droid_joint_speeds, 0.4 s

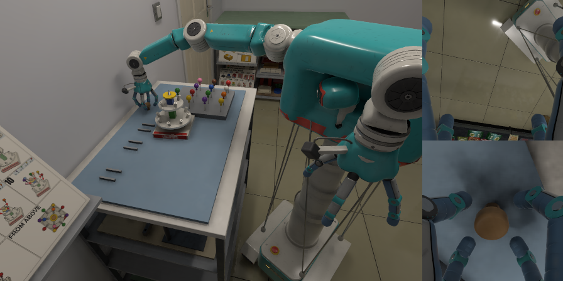R joints 48 86 -85 40 -55 68 -90, 326 -779 892, 0 1 -100, -69 -72 0, 55, tips 0 -34 123, 34 0 123, 0 35 123, -35 0 123. L joints 98 49 -69 100 -74 96 -16, 429 129 1125, 0 0 -100, 0 -100 0, 126, tips 0 73 123, 73 0 123, 0 -73 123, -73 0 123. Torso joints 479. Base. Camera 771 155 1473, -52 -57 -64, -72 70 -4

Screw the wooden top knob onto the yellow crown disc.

[0.00, 0.00, 0.00, 0.00, 0.00, 0.00, 0.00, 0.79, 0.000, 0.039, 0.000, -0.041, 0.000, 0.000, 0.000, -0.041, 0.000, 0.040, 0.000, 0.002, 0.00, 0.00, 0.00, 0.00, 0.00, 0.00, 0.00, 0.00, 0.000, 0.000, 0.000, 0.000, 0.000, 0.000, 0.000, 0.000, 0.000, 0.000, 0.000, 0.000, 0.000, 0.000, 0.000, 0.000]
